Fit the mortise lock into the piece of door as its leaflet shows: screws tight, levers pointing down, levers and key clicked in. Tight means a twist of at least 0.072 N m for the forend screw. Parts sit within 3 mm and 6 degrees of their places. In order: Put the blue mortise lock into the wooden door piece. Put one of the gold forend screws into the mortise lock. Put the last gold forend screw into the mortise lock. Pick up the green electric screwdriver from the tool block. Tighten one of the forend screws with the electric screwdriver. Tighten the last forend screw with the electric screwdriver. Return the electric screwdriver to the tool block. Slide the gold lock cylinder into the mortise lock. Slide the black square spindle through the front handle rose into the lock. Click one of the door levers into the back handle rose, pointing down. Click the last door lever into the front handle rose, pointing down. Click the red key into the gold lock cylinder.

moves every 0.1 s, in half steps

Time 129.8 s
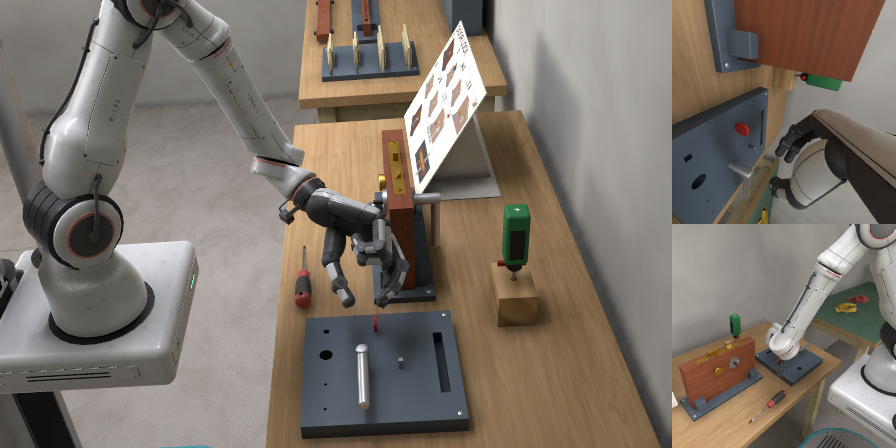C536 R495722503506546411599507510036t521538676i534596678m509595678r486557594l470555585e424590522

R480564460477520480500
R489552466484514487500
R494536472492506494500
R497524480
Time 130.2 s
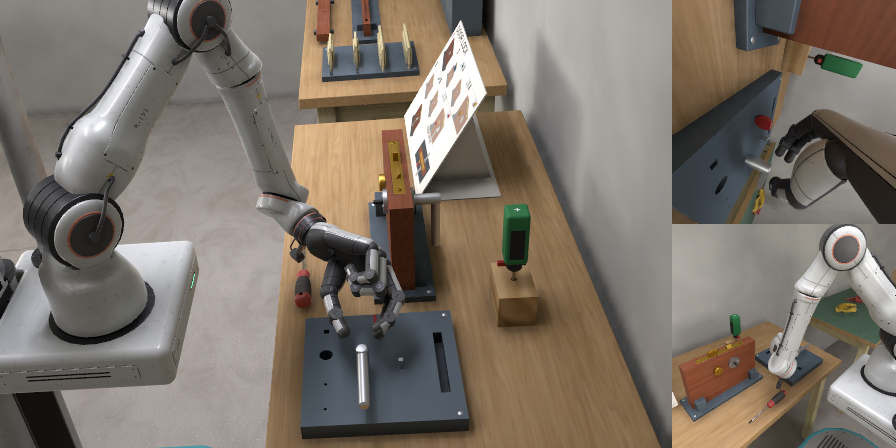C536 R493732496501537407600500501036t521538676i534596678m509595678r486557594l470555585e436604534

R497512489
R499504496500500500500
hold
hold
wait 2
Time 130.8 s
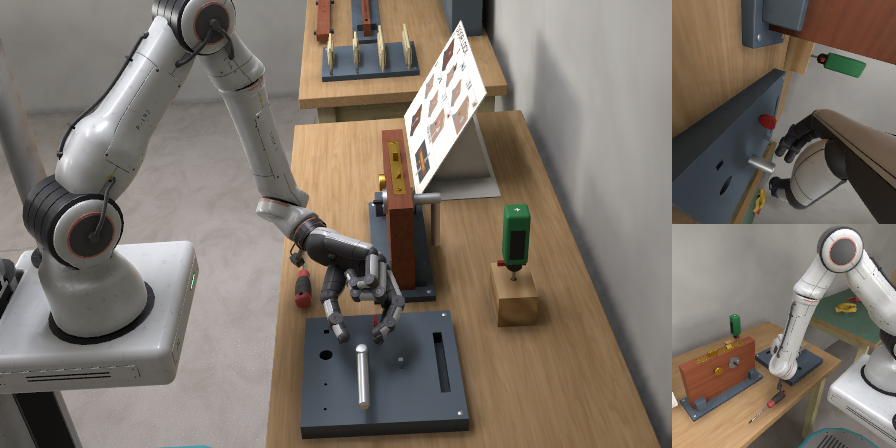C536 R493734496501537407600500501036t521538676i534596678m509595678r486557594l470555585e437606534

R499510493
R499522487
R497528483
R499526482t500502500i500498500m500497500
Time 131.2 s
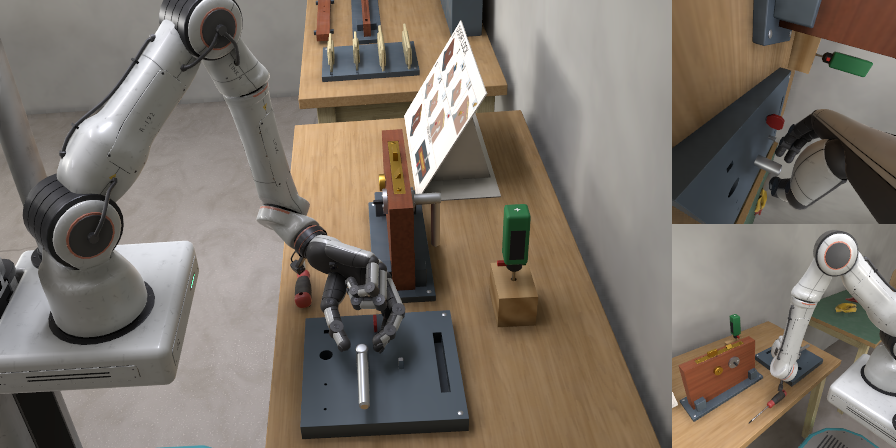C536 R493738494501537407600500501036t521538676i534596678m509595678r486557594l470555585e440609535

R499520484t500507500i500492500m500491500
R500514489t500504500i500496500m500495500
R499508493t500503500i500495500m500494500
Rt500503500i500495500m500495500
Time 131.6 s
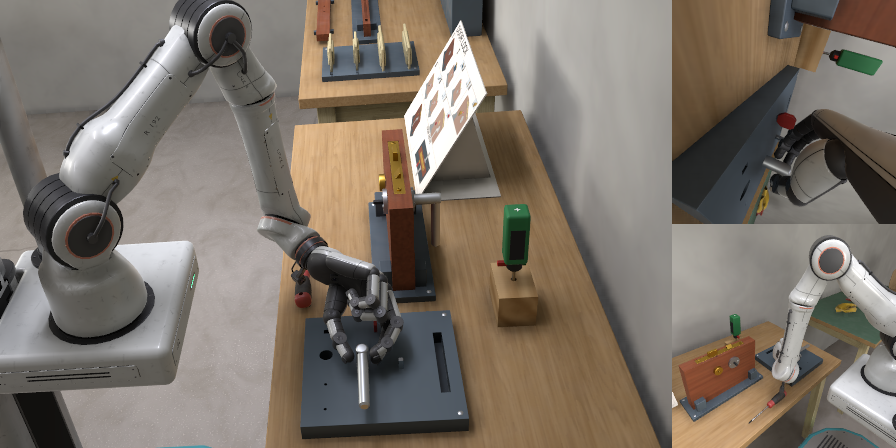C536 R493741492501537407600500501025t521543676i534590678m509589678r486557594l470555585e443612536

Ri500496500
Rt500503500i500495500m500494499
Rt500504500i500495500m500499499
Rt500501500i499500500m500499499
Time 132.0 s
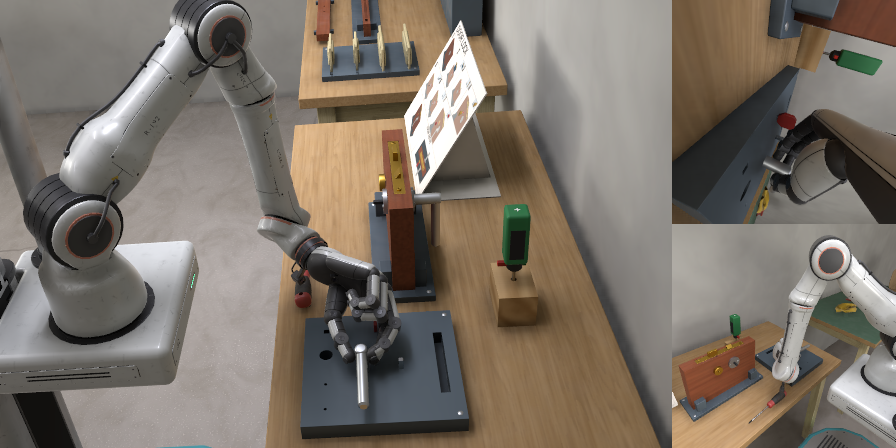C536 R493741492501537407600500501019t521545677i534585678m509584678r486557594l470555585e443612536

R497498497t501514496i498494498m499493497r500500498l500500498
Rt503528490i497487495m499485494r500500496l501500496
Rt504538485i497481493m499481491r500500496l501501496
R499494499t504536485r500500496l501501496
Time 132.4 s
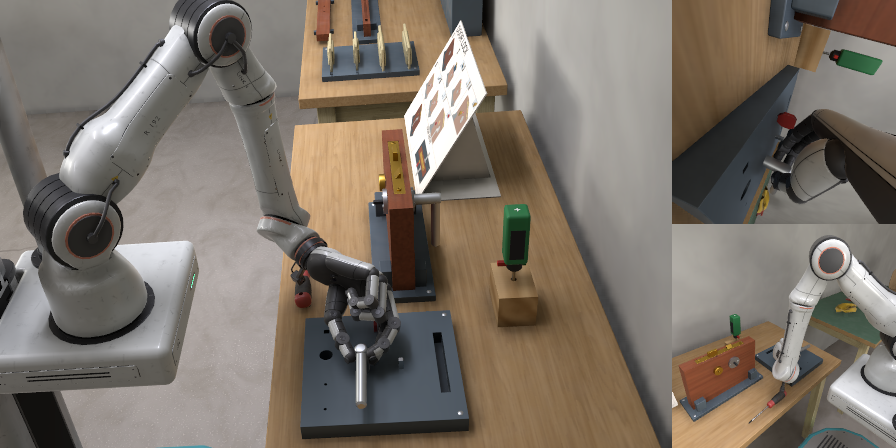C536 R493741491501537407600500501015t521547676i533585678m509583678r486557591l470555582e443612536

R499480499t504536485i497480492m499480491r500500496l501501496
R499464499r500501496
R499460499m498480491r500501496l501501497
R499462501501502499500r500501496l500501497
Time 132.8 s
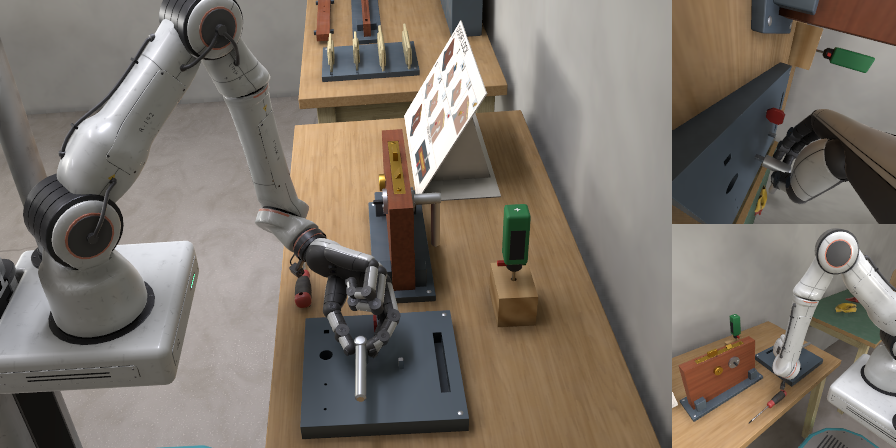C536 R493735491501537407600500501015t522548676i535584678m511584678r486558586l470557577e439607533

R499468507509508489500
R499472516518516479500i496481493r500501496l500501497
R496470535527522470500
R494464557534526463500
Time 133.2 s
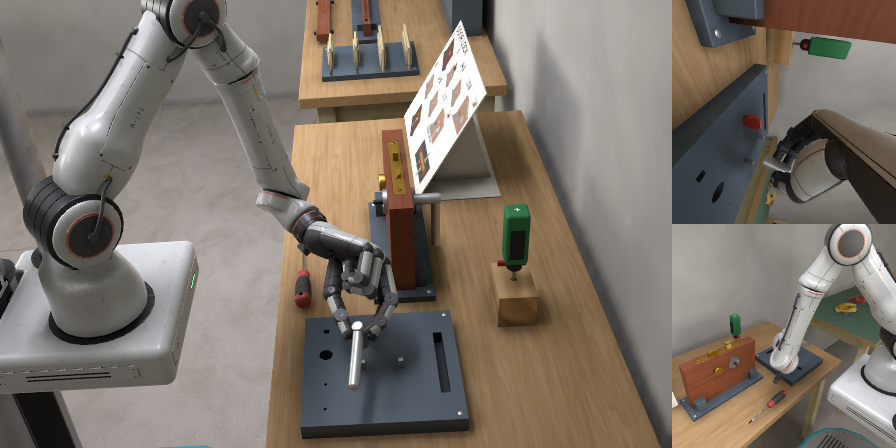C536 R492730496498550413599486490015t522548676i535584678m510583678r486558581l469558573e434601531

R490464575537530461500r499502498l500501499
R488468585538532462500
R488472590540532463500
R488474593538534465500
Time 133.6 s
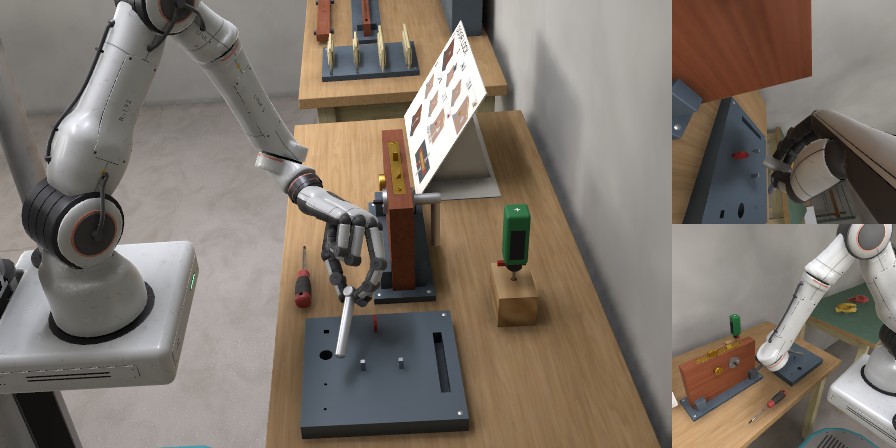C536 R490724515499573432586466461015t522548676i535585678m510583678r486560580l469559572e425595531

R485476596538534465500
R485478599540534466500
R485480599540536466500
R485484599541538468500
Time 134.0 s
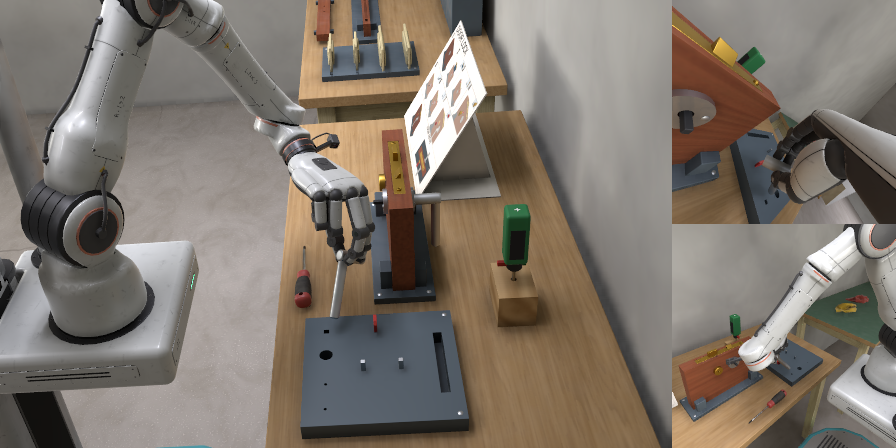C536 R488721535505588453565461435015t522548676i535585678m510583678r486560580l469559572e420594534

R484488598541538470500
R484490595540538472500
R485492590541538473500
R487494583543540475500
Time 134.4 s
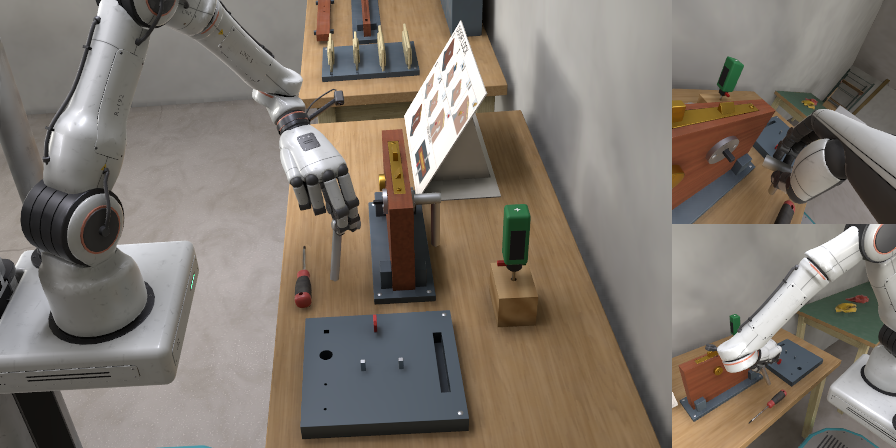C536 R485719560519596480531475408015t522548676i534585678m510583678r486560580l469559572e417596538

R491496568541540479500
R498498552538538482500
R510498530527526487500
R520498509514514494500
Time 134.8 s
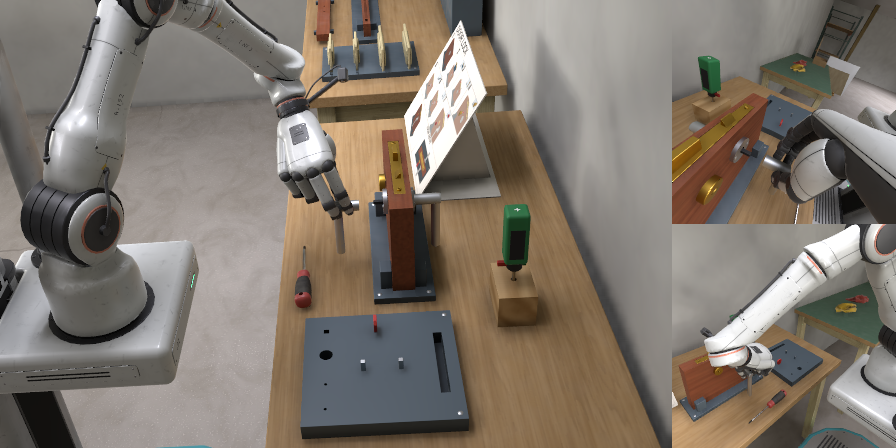C536 R485719572530595497504496400015t522548676i534585678m510583678r486560580l469559572e417596538

R523498500
R517498497
R508498497501498501500
hold
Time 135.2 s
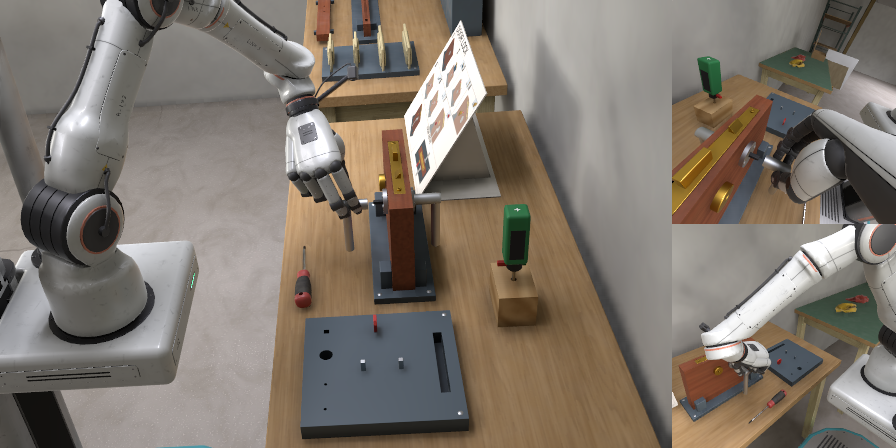C536 R489719573531595500501500400015t522548676i534585678m510583678r486560580l469559572e419597538

hold
hold
hold
R504494501496500499500
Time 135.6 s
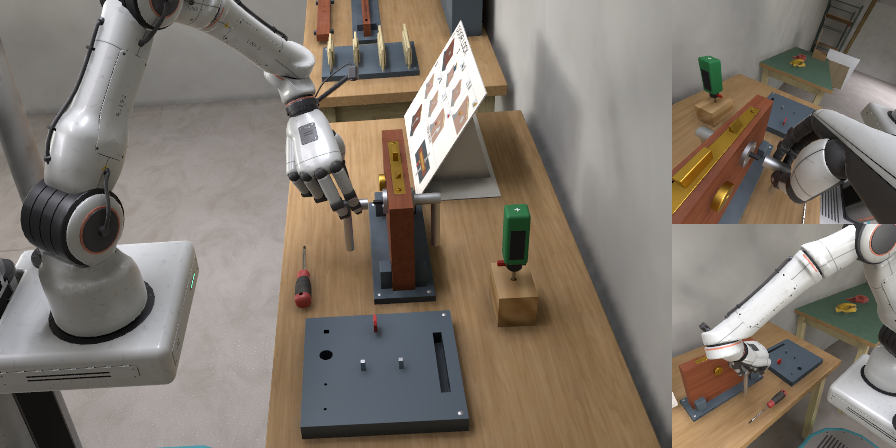C536 R489719573531595500501500400015t522548676i534585678m510583678r486560580l469559572e419596538

R508492503492500500500
R508496503
R506498500497498500500
hold
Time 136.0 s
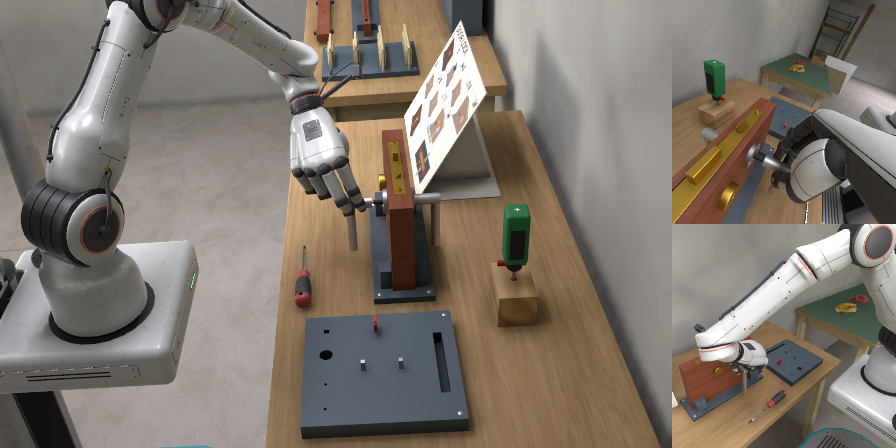C536 R491718574530595496502495400015t522548676i534585678m510583678r486560580l469559572e420599540

hold
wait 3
R500496497
hold
R503496497
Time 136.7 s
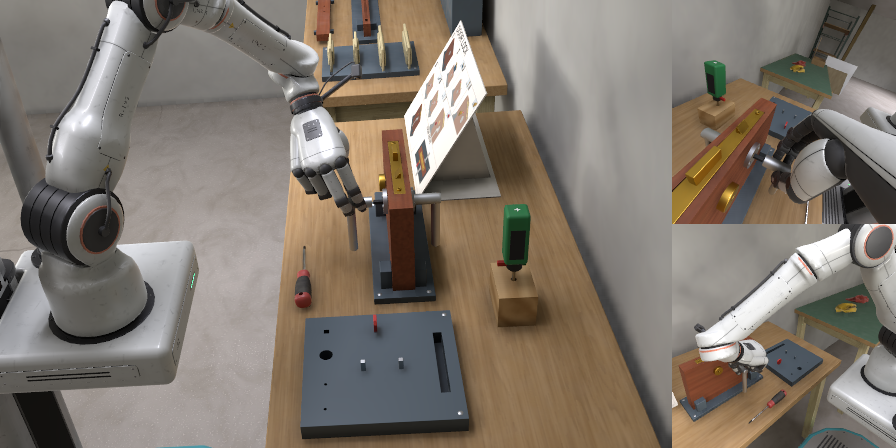C536 R491718574531595496502495400015t522548676i534585678m510583678r486560580l469559572e420598540

R506498497t503535486m497479490r500501499
R508498497
R510498499
R510496499
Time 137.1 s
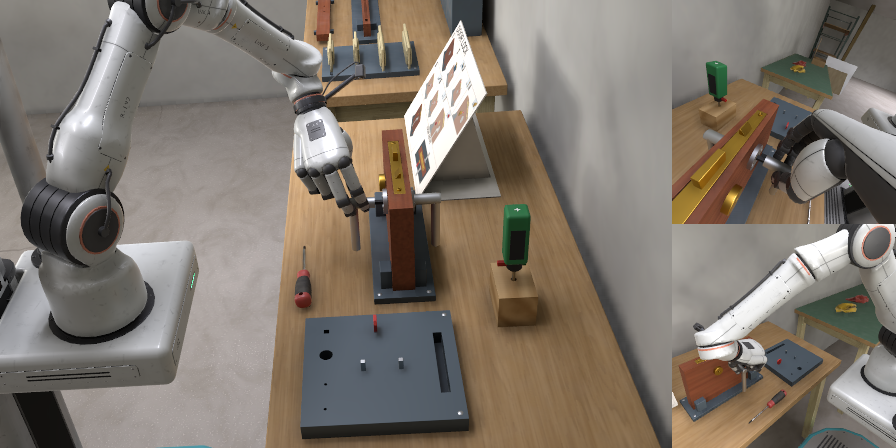C536 R493718573531595496502495400014t521548676i534584678m507583678r486561579l469559572e421599540

R510498499
R510498499
R510498499
R507496499
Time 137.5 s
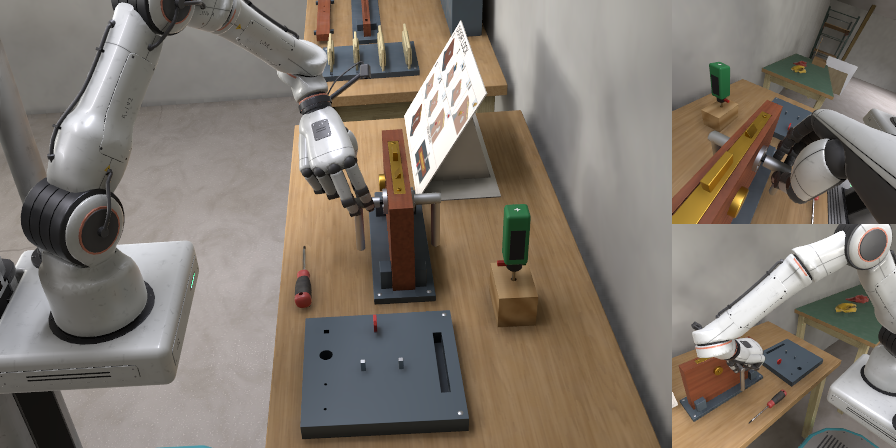C536 R495718574531595496502495400014t521548676i534584678m507583678r486561579l469559572e422600540

hold
hold
hold
R507498499t504539483i496478491m500478488
R516498499t504540483
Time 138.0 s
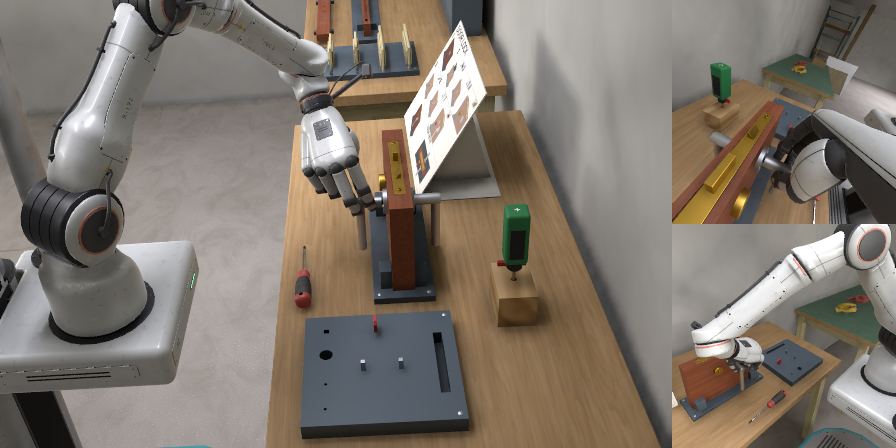C536 R497718574531595496502495400014t521548676i534584678m507583678r486561579l469559572e423600540

R520498497
R523496497501500499500t506541483m500477488
R521498499t507542482m500478489
hold
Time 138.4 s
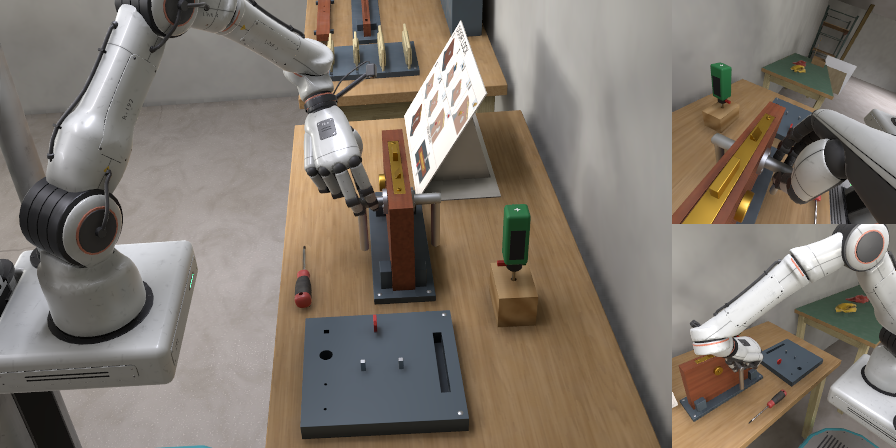C536 R498718573530595496501496400014t518548676i534584678m506583678r486561579l469559572e424601541

hold
R510498499t504522493i498489497m501489495
R504500499t501500500i500499500m501500500
R504500499t500499500i500501500m500501500
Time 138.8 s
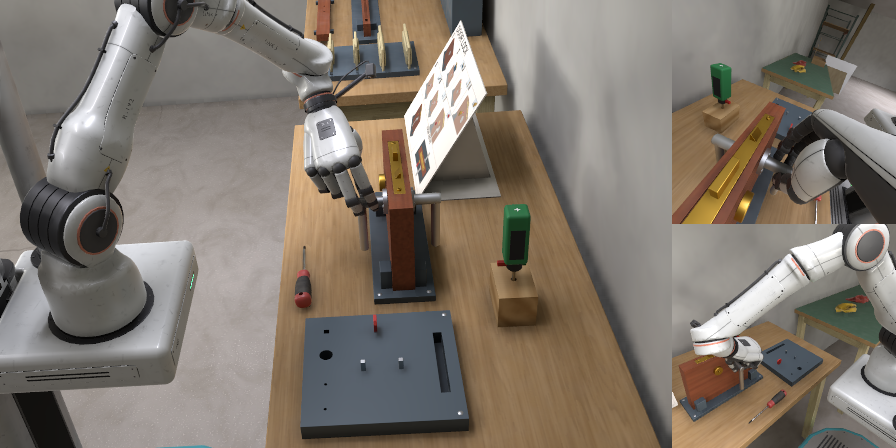C536 R498718573531595496501496400017t518546676i534584678m507584679r486561579l469559572e423601540

Rt500499500i500502500m500501500
Rt501499500i500502500m500502500
R499496499t501498500i500503500m500503500
R493482499t502492500i500509500m500510500r500500504l501498504
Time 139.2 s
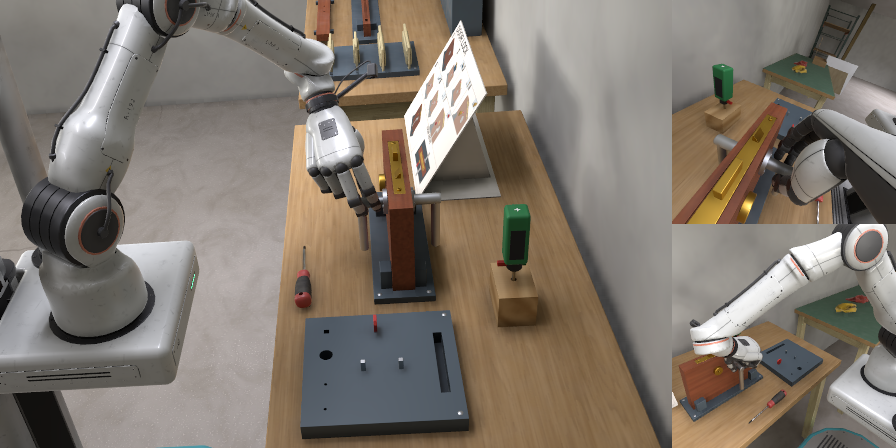C536 R499717573531595496501496400022t518544676i534588678m506587679r486561579l469559572e424601540

R489470497t502492500m501509499r500498505l500498504
R489466497t502495500m502506499r500497510l501497508
R490468496499498501500t502505501i500496500m502495500r500497511l501498509
R487474482496486504500t501506500m501496500
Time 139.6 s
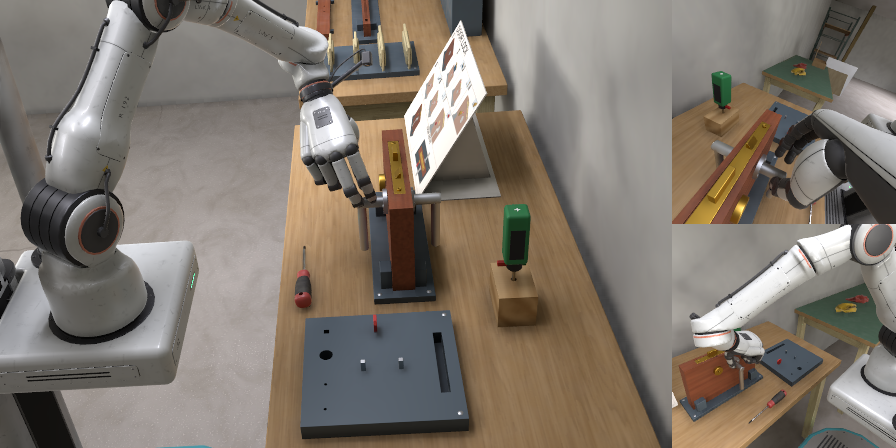C536 R496711573530595496504495400031t521540677i534592678m508592678r486557591l470556582e421597538

R486476463493472510500t501506500i500495500m501495500
R486480438489456514500t500502500i500499500m500499500
R489488421486446517500t501509498i499496499m500495499r500501499l500500499
R490498411483442517500t500501500i500497500m500498500r500500501l500500501
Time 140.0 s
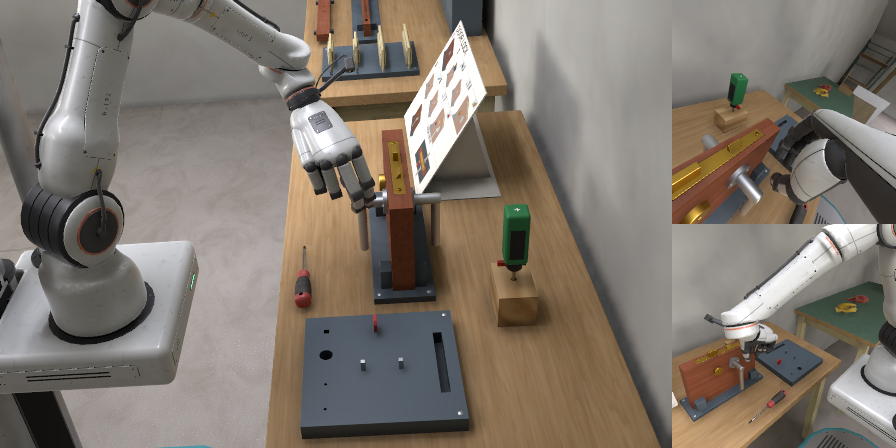C536 R493708559521598497538489408019t522547676i533588678m509587678r486557593l470556584e414588526

R495506407482442518500t500505499i500497499m500497499r500501500l501500500
R499516405482442518500t501514496i499493498m500493497r500500497l501500498
R505526405482442518500t500501500i500499500m500499500r499500500l501500500
R509534407483442517500t501506498i499496499m500497499r500500498l500500498
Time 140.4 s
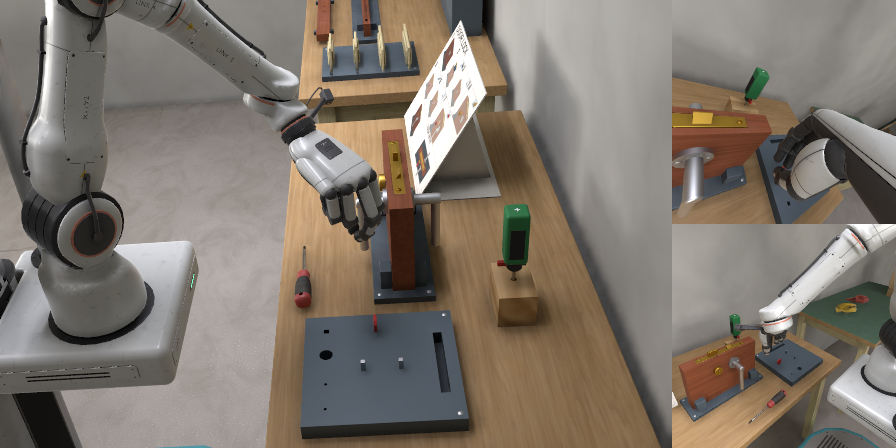C536 R493713539509599491576487436008t522554674i533583677m509583676r486557592l470556583e408581512

R513542408483442517500t499491503i501504502m500504502r500500502l500500502
R517548412483442517500
R520554418483442517500
R519554431484442515500i500501500
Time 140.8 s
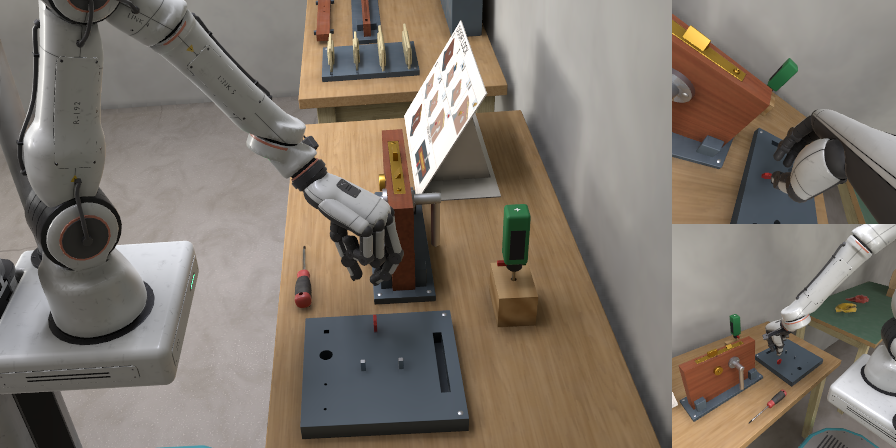C536 R497724520501598480597494477018t521547677i534586678m509586678r486557594l470556585e408580504

R514552443486446514500t500499500
R509542466490464510500
R503532486494482503500
R500524497
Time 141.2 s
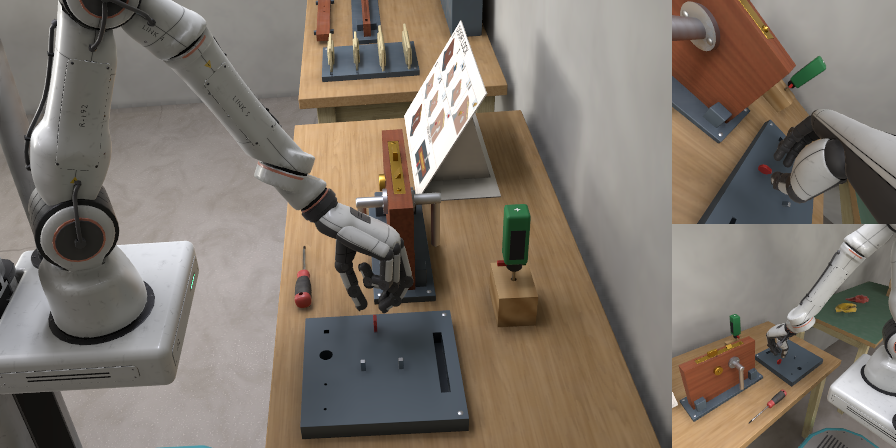C536 R499732514500596474600500501018t521547677i534586678m509586678r486557594l470556585e415581503

R500516500
R501508499501500499500
hold
hold
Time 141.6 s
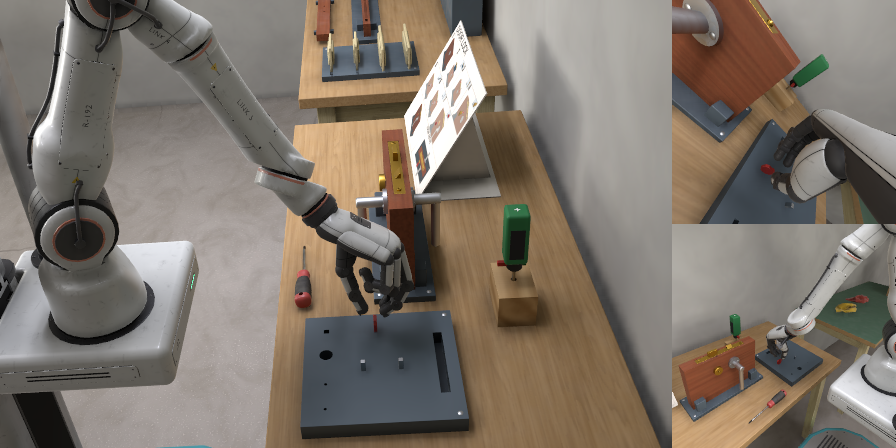C536 R499734514500597474600500501018t521546677i534586678m509586678r486557594l470556585e417582504

R499498499500500500500
hold
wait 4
R500500500
hold
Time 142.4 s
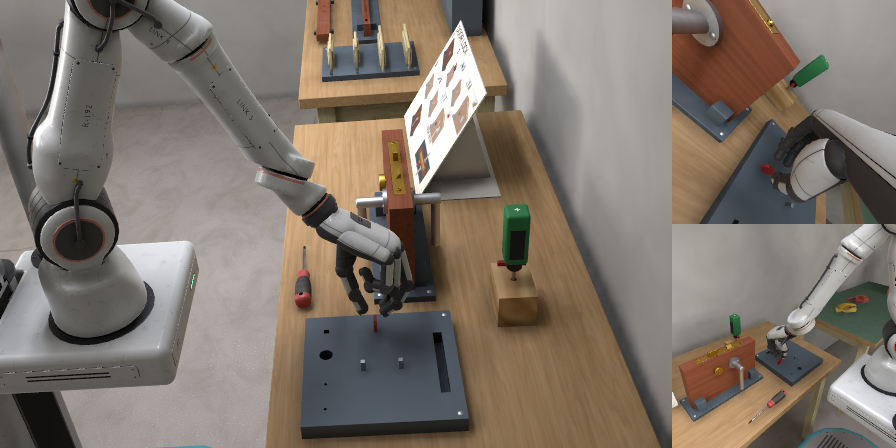C536 R499734514500597474600500501018t521546677i534586678m509586678r486557594l470556585e417582504

hold
hold
R499512499
R500524500
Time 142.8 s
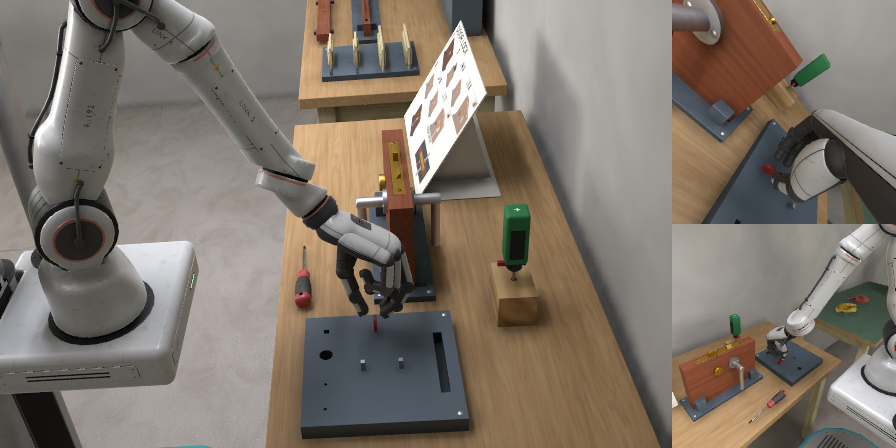C536 R499735514500597474600500501018t521546677i534586678m509586678r486557594l470556585e418583504

R501530501
R500526500t500503500i500497500m500498500
R499522499t500505500i500495500m500496500
R499518499i500495500m500496500
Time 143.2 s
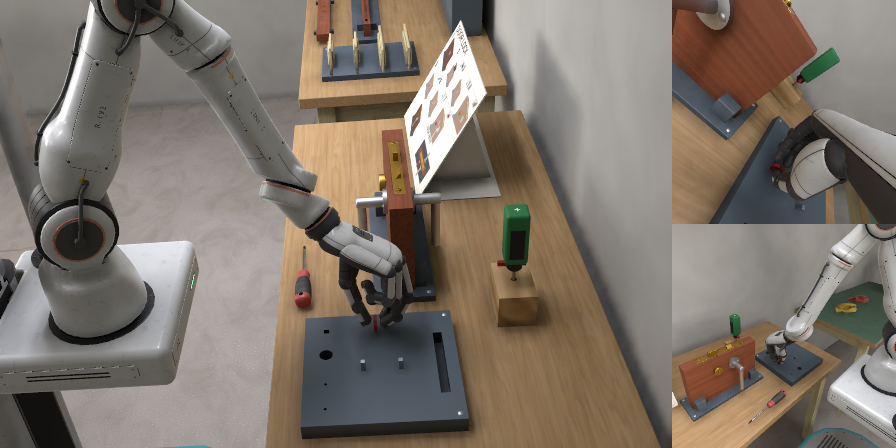C536 R499742515500597474600500501012t521550677i534583678m509583678r486557594l470556585e424586507

Rt500504500i500495500m500495500
R499502499t500504500i500495500m500495500
Rt500504500i500495500m500495500
Rt500504500i500494500m500495500
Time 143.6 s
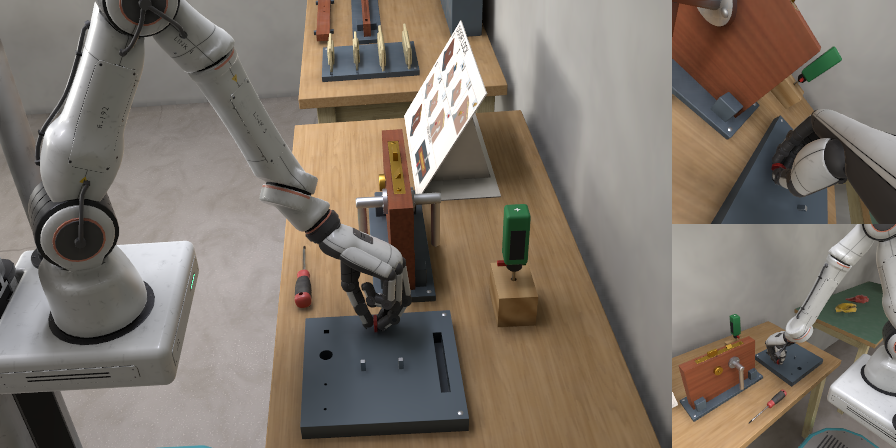C536 R499743515500597474600500501003t521553677i534578679m509578678r486557594l470556585e425586508

Rt500501500i500499500m500500499
Rt501512495i499495497m500496497r500500498l500500498
Rt503524491i497490495m499491495r500500496l501500496
R499496499t504531487i496486494m499486493r500500496
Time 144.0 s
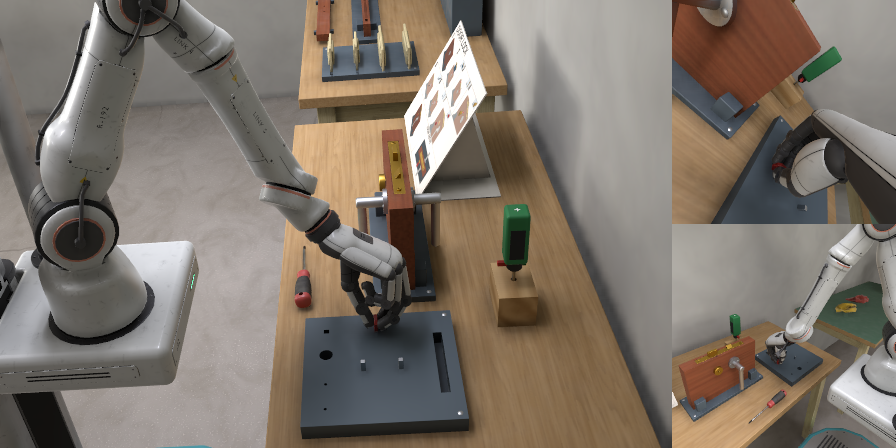C536 R499743515500597474600500501001t521555676i534577678m509578677r486557591l470556582e425586508

R499478499t503529488r500500496l501501496
R499462499i497485494r500500496l501501496
R499458499r500500496
R497462500499498499500r500501496l500501497
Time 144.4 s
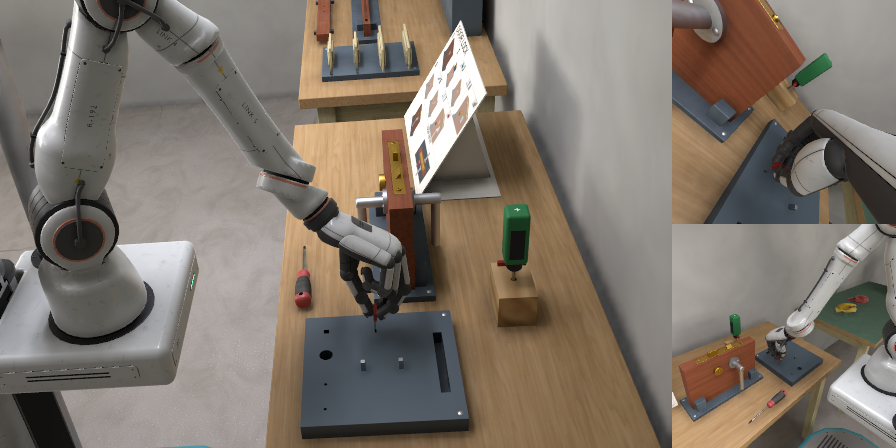C536 R499736515501597474600500501000t521556676i533577678m509578677r486557587l470557578e420583505

R494474506490486501500r500501496l500501497
R491484514482474504500
R483488528472460506500r499501496l500501497
R474486542466450506500
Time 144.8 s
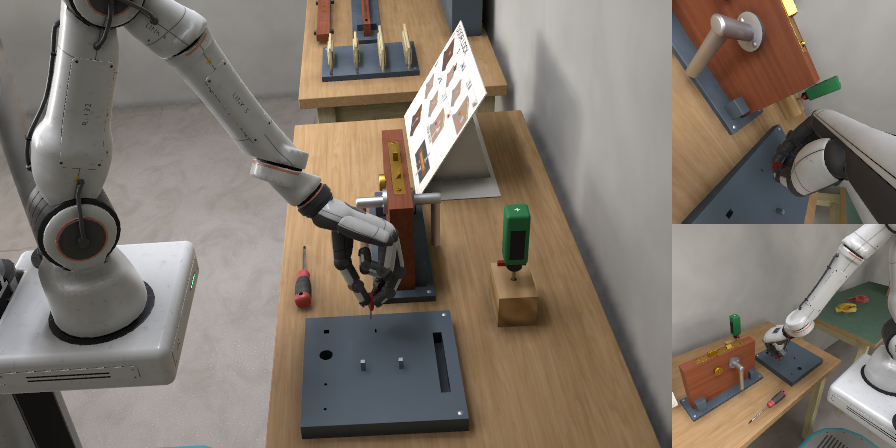C536 R497732519506591459597504524000t521556676i534577678m509578677r486558582l469558574e415582505

R466486554463448506500
R462488558462448507500r500502498l500501499
R460488562462446507500
R460490565463446506500
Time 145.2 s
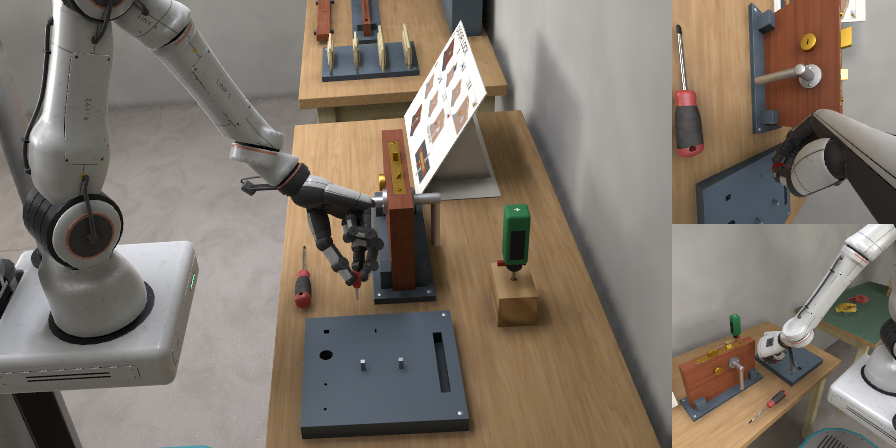C536 R490728531524576440580520556000t521556676i534577678m509578677r486560580l469559573e411582510

R460492565462448504500
R462492566462450504500
R463492568462448504500
R466494565462448501500
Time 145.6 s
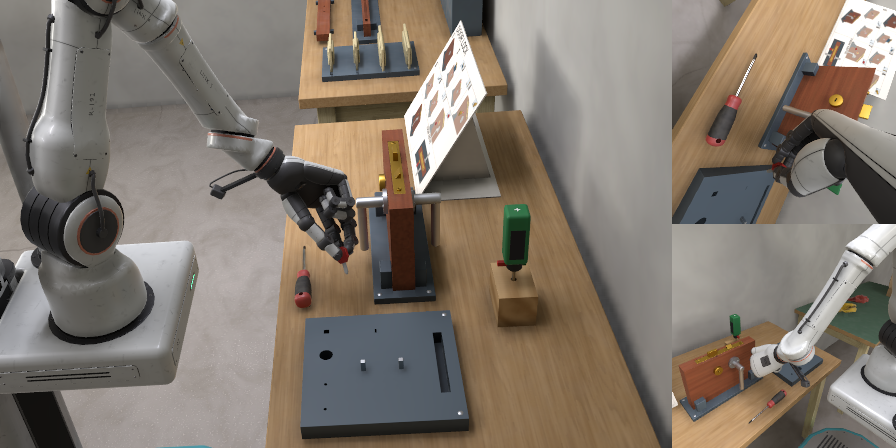C536 R484725544545560433557538573000t521556676i534577678m509578677r486560580l469560573e408583518

R467496564462448501500
R470496564462450501500
R471496562460450500500
R476494561460450497500
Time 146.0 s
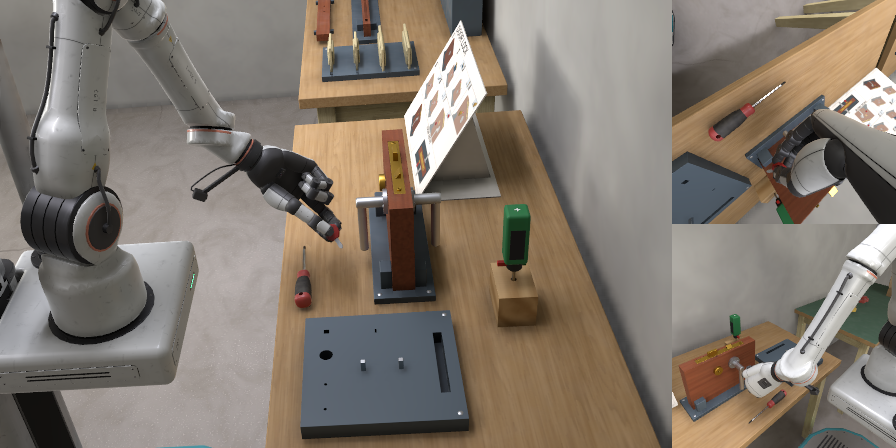C536 R478723560573537442525564573000t521556676i534577678m509578677r486560580l469560573e405585526

R481496558459450496500
R484496555459450496500
R488496554460450494500
R494496551460450494500
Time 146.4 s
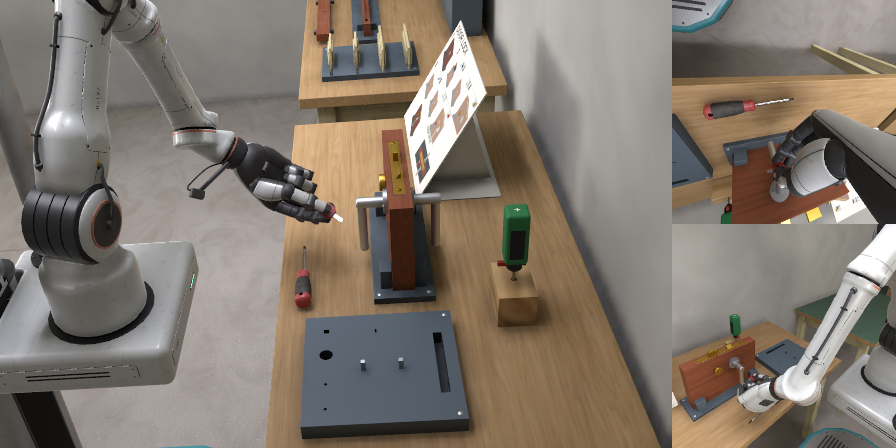C536 R476721574592519465504583555000t521556676i534577678m509578677r486560580l469560573e402589534

R501498547459450493500
R507498544459450490500
R513498538459452490500
R520496534460452489500
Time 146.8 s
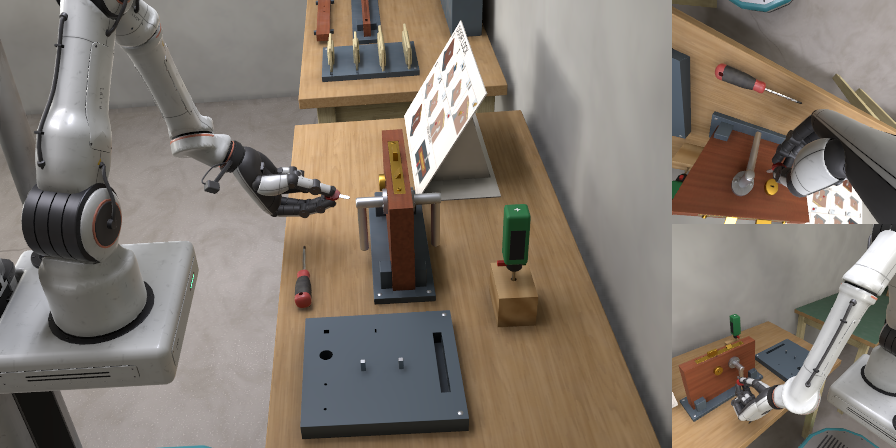C536 R478720586600505497496597525000t521556676i534577678m509578677r486560580l469560573e402592539

R531498526460452489500
R541500516462454487500
R542498506475468491500
R538498499487484496500
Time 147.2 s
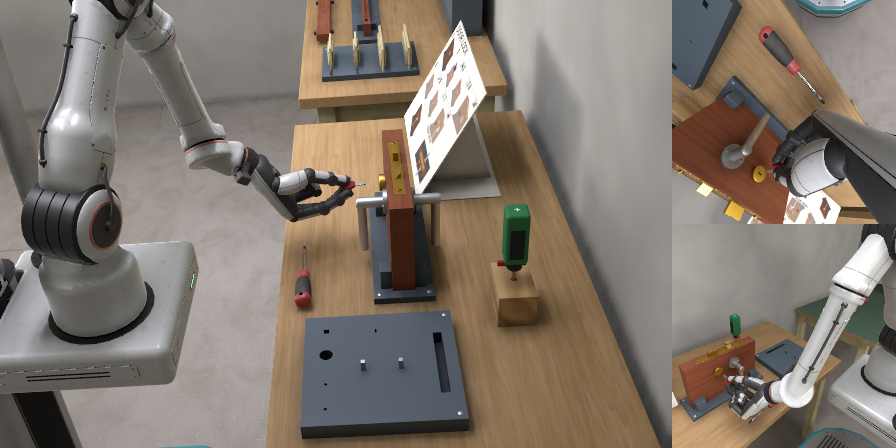C536 R486720591597500525500600501000t521556676i534577678m509578677r486560580l469560573e406593539

R528498497496494499500
R520500497t504527489r499501499
R508498497500500500500
R501498499
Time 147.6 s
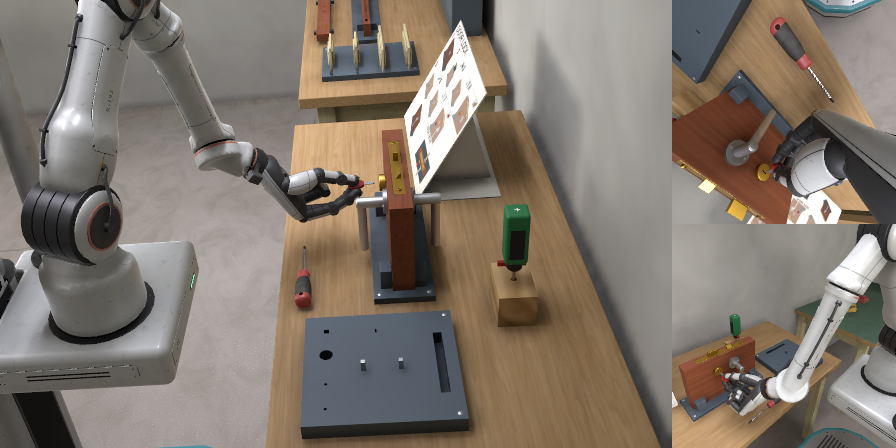C536 R490720591596500527500600500000t522556676i534577678m509577677r485560579l469560572e409593539

hold
hold
hold
R503496497508500503500
R506494494521500507500
